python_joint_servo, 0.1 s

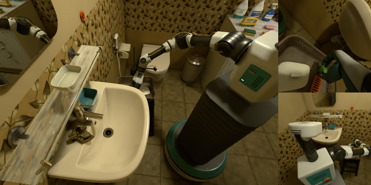R joints -17 66 73 118 -42 -100, 319 -570 659, 20 -16 -97, 67 74 2, 21, tips 14 29 124, 23 64 126, 7 65 125, -10 40 66, -21 39 60. Torso joints 289. Base. Camera 763 100 1566, -36 -52 -77, -84 54 3
arm.servo_j([-0.298, 1.145, 1.275, 2.063, -0.726, -1.739])
arm.gripper.move(0.021)
arm.move_thumb(0.014, 0.029, 0.124)
arm.move_index(0.023, 0.064, 0.126)
arm.move_middle(0.007, 0.065, 0.125)
arm.move_ring(-0.010, 0.040, 0.066)
arm.move_little(-0.021, 0.039, 0.060)
torso.move(0.289)
base.move(0.000, 0.000, 0.000)

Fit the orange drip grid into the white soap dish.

arm.servo_j([-0.303, 1.149, 1.281, 2.064, -0.720, -1.736])
arm.move_thumb(0.015, 0.030, 0.124)
arm.move_middle(0.007, 0.064, 0.125)
arm.move_little(-0.022, 0.040, 0.059)
base.move(-0.008, -0.032, 0.024)
